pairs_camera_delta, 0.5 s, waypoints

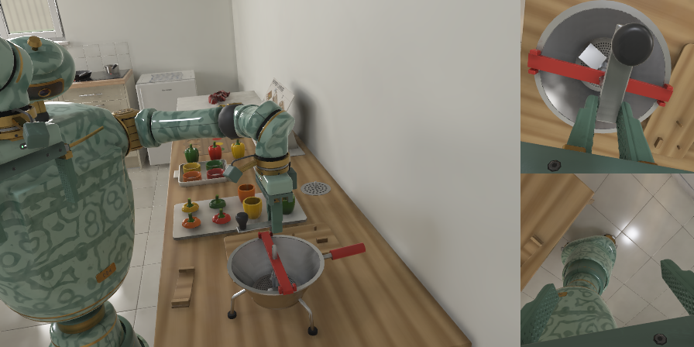R -325 56 585, 6 91 40, -45 39 -81, 110. L 30 102 825, 6 91 41, -24 -39 89, 21. Base. Camera 1521, -6 -91 -40

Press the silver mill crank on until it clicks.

R: position x=+0 y=-1 z=+1 | L: position x=-3 y=+4 z=-7 rotation rx=-0.2 ry=+2.0 rz=+0.9 grip=-21 | base forward=+0 left=+0 turn_left=+0.0
